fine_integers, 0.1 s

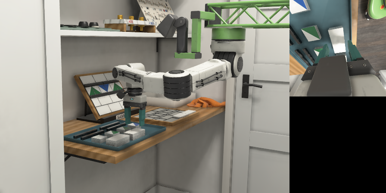R 657 224 73, 0 0 -100, -100 -7 0, 63. Base. Camera -282 1457 438, 58 -80 -16, -81 -58 1
65745,22374,7276,-22995,21403,-27,6287,0,0,0

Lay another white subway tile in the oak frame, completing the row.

65703,22606,6758,-22976,21379,-10,6287,-2,-4,3
